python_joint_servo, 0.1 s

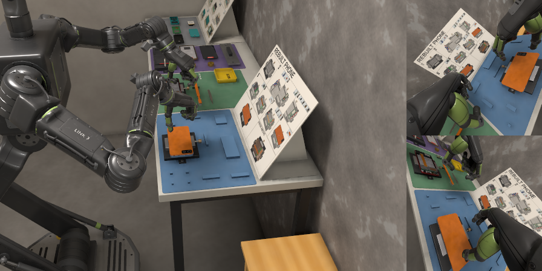R joints 59 31 -64 119 43 -78 39, 449 -17 113, 6 3 -100, 79 60 7, 70, tips 15 4 125, 24 89 125, 6 89 125, -10 40 66, -22 39 60. L joints 51 48 -42 118 58 -82 24, 473 170 144, 0 0 -100, -87 50 0, 25, tips 16 -19 106, 16 -74 108, 6 -44 74, -10 -40 66, -21 -39 59. Torso joints 391. Base. Camera 372 -1207 868, 10 82 -56, 99 -13 -1
right.servo_j([1.031, 0.543, -1.120, 2.076, 0.757, -1.357, 0.682])
right.gripper.move(0.070)
right.move_thumb(0.015, 0.004, 0.125)
right.move_index(0.024, 0.089, 0.125)
right.move_middle(0.006, 0.089, 0.125)
right.move_ring(-0.010, 0.040, 0.066)
right.move_little(-0.022, 0.039, 0.060)
left.servo_j([0.886, 0.835, -0.731, 2.066, 1.017, -1.424, 0.415])
left.gripper.move(0.025)
left.move_thumb(0.016, -0.019, 0.106)
left.move_index(0.016, -0.074, 0.108)
left.move_middle(0.006, -0.044, 0.074)
left.move_ring(-0.010, -0.040, 0.066)
left.move_little(-0.021, -0.039, 0.059)
torso.move(0.391)
base.move(0.000, 0.000, 0.000)

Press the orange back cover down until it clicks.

right.servo_j([1.058, 0.613, -1.049, 2.144, 0.788, -1.362, 0.691])
right.move_little(-0.021, 0.039, 0.059)
left.gripper.move(0.026)
left.move_middle(0.006, -0.044, 0.073)
